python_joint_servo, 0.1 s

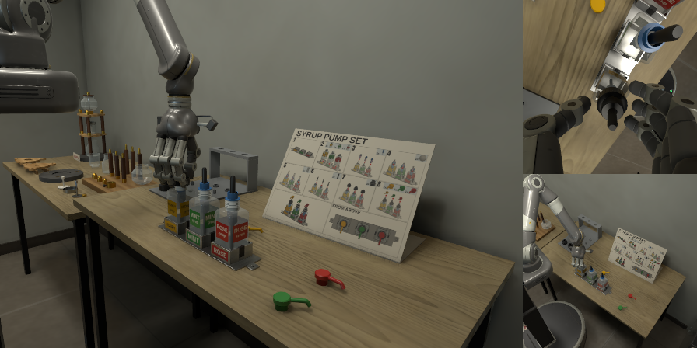R joints -47 48 -50 139 71 41 59, 396 -6 156, 0 0 -100, -79 -62 0, 62, tips 0 -41 176, 30 36 178, 0 45 178, -30 35 177. Torso joints 923. Base. Camera 88 -882 381, 52 82 -23, 85 -53 3
arm.servo_j([-0.827, 0.834, -0.881, 2.434, 1.248, 0.712, 1.035])
arm.gripper.move(0.062)
arm.move_thumb(0.000, -0.041, 0.176)
arm.move_index(0.030, 0.036, 0.178)
arm.move_middle(0.000, 0.045, 0.178)
arm.move_ring(-0.030, 0.035, 0.177)
torso.move(0.923)
base.move(0.000, 0.000, 0.000)

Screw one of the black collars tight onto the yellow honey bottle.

arm.servo_j([-0.772, 0.780, -0.818, 2.438, 1.228, 0.635, 0.640])
arm.gripper.move(0.059)
arm.move_thumb(0.000, -0.043, 0.176)
arm.move_index(0.030, 0.039, 0.178)
arm.move_middle(0.000, 0.040, 0.178)
arm.move_ring(-0.030, 0.039, 0.178)
